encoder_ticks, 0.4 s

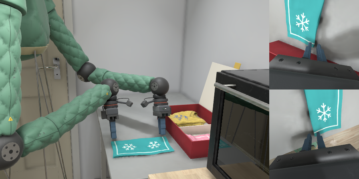R joints -8 17 -37 119 -7 -112 42, 413 -127 34, 2 -31 -95, -10 -95 31, 18. L joints 30 13 -61 89 43 -79 -128, 635 -149 32, -3 -31 -95, 9 95 -31, 18. Torso joints 938. Base. Camera 199 -1071 506, 30 92 -26, 95 -31 1
1956,2247,1630,3405,1971,769,2527,18,2391,2194,1356,3059,2540,1151,590,18,938,0,0,2048

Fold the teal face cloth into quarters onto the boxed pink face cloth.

1941,2258,1652,3457,2010,796,2529,18,2421,2184,1335,3077,2516,1073,635,18,937,0,0,2048
